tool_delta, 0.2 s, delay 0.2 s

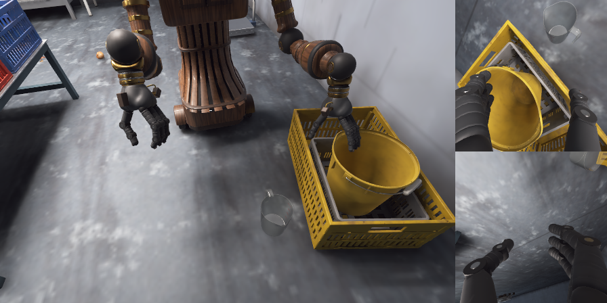R -242 429 441, 6 88 -47, 96 -18 -21, 59, tips 0 -39 145, 23 38 146, 0 38 147, -23 38 147. L 328 561 549, 3 92 -39, -68 30 67, 126, tips 0 76 145, 23 -74 146, 0 -74 146, -23 -74 146. Camera 915, -3 74 67, 100 5 0

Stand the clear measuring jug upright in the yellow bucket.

R500500500500500500501t500500500i500500500m500500500r500500500 L584516532498501465499t500500500i500500501m500500500
